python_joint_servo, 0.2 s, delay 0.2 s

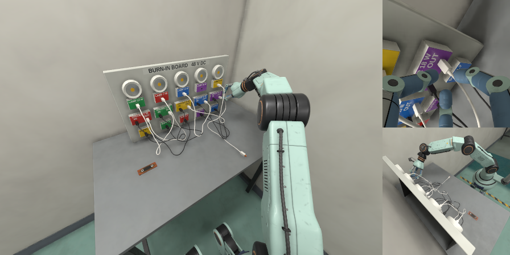R joints 48 37 54 -121 -55 -70, 628 -440 980, 78 4 -63, -63 1 -78, 25, tips 0 -20 146, 18 10 146, -18 10 146. Torso joints 87. Base. Head -31 39. Camera 74 165 1344, 66 -41 -63, -52 -85 0
arm.servo_j([0.841, 0.654, 0.934, -2.119, -0.954, -1.221])
arm.gripper.move(0.025)
arm.move_thumb(0.000, -0.020, 0.146)
arm.move_index(0.018, 0.010, 0.146)
arm.move_middle(-0.018, 0.010, 0.146)
torso.move(0.087)
base.move(0.000, 0.000, 0.000)
head.move(-0.549, 0.679)

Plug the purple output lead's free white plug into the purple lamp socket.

arm.servo_j([0.862, 0.589, 1.013, -2.119, -0.946, -1.217])
arm.gripper.move(0.026)
arm.move_thumb(0.000, -0.021, 0.147)
arm.move_index(0.019, 0.011, 0.147)
arm.move_middle(-0.018, 0.011, 0.147)
head.move(-0.548, 0.680)
